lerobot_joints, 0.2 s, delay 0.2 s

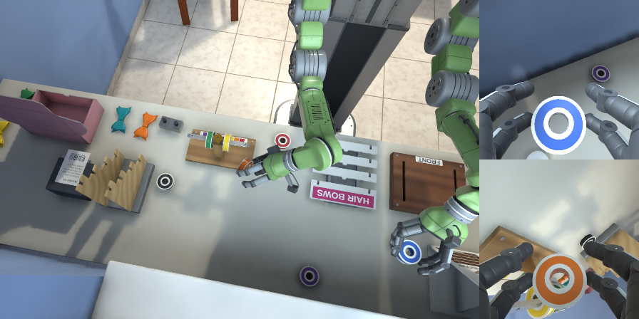R joints -10 -20 70 58 4 -133 86, 494 -300 131, 9 -68 -73, 73 -45 51, 52, tips 19 -34 147, 18 34 146, -18 35 147, -18 -35 147. L joints -1 -7 82 43 45 -94 96, 671 118 234, 60 -30 -74, -43 -90 1, 52, tips 18 34 147, 18 -33 147, -18 -35 146, -18 35 146. Torso joints 685. Base. Camera 796 -282 1013, -36 -6 -93, -18 98 1
{"right_j1.pos": -9.9, "right_j2.pos": -20.1, "right_j3.pos": 70.4, "right_j4.pos": 58.2, "right_j5.pos": 3.7, "right_j6.pos": -132.6, "right_j7.pos": 85.9, "right_grip.pos": 41, "right_thumb_x.pos": 18.6, "right_thumb_y.pos": -33.8, "right_thumb_z.pos": 146.7, "right_index_x.pos": 18.4, "right_index_y.pos": 34.1, "right_index_z.pos": 146.2, "right_middle_x.pos": -18.4, "right_middle_y.pos": 34.9, "right_middle_z.pos": 147.0, "right_ring_x.pos": -18.4, "right_ring_y.pos": -34.6, "right_ring_z.pos": 146.9, "left_j1.pos": -0.8, "left_j2.pos": -7.4, "left_j3.pos": 81.7, "left_j4.pos": 43.1, "left_j5.pos": 45.2, "left_j6.pos": -94.0, "left_j7.pos": 95.8, "left_grip.pos": 41, "left_thumb_x.pos": 18.4, "left_thumb_y.pos": 34.3, "left_thumb_z.pos": 147.0, "left_index_x.pos": 18.4, "left_index_y.pos": -33.4, "left_index_z.pos": 146.8, "left_middle_x.pos": -18.4, "left_middle_y.pos": -34.8, "left_middle_z.pos": 146.3, "left_ring_x.pos": -18.4, "left_ring_y.pos": 34.7, "left_ring_z.pos": 146.4, "t1.pos": 685.0, "forward.pos": 0.0, "left.pos": 0.0, "turn_left.pos": 0.0}

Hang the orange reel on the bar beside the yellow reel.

{"right_j1.pos": -16.2, "right_j2.pos": -34.7, "right_j3.pos": 79.4, "right_j4.pos": 62.7, "right_j5.pos": 17.3, "right_j6.pos": -148.3, "right_j7.pos": 69.6, "right_grip.pos": 41, "right_thumb_x.pos": 18.6, "right_thumb_y.pos": -33.1, "right_thumb_z.pos": 146.7, "right_index_x.pos": 18.4, "right_index_y.pos": 34.4, "right_index_z.pos": 146.3, "right_middle_x.pos": -18.4, "right_middle_y.pos": 28.8, "right_middle_z.pos": 146.0, "right_ring_x.pos": -18.4, "right_ring_y.pos": -28.9, "right_ring_z.pos": 146.3, "left_j1.pos": -0.4, "left_j2.pos": -7.0, "left_j3.pos": 82.0, "left_j4.pos": 42.8, "left_j5.pos": 45.0, "left_j6.pos": -94.7, "left_j7.pos": 96.2, "left_grip.pos": 41, "left_thumb_x.pos": 18.4, "left_thumb_y.pos": 34.5, "left_thumb_z.pos": 147.0, "left_index_x.pos": 18.4, "left_index_y.pos": -33.8, "left_index_z.pos": 146.9, "left_middle_x.pos": -18.4, "left_middle_y.pos": -28.8, "left_middle_z.pos": 146.3, "left_ring_x.pos": -18.4, "left_ring_y.pos": 28.7, "left_ring_z.pos": 146.4, "t1.pos": 685.0, "forward.pos": 0.0, "left.pos": 0.0, "turn_left.pos": 0.0}
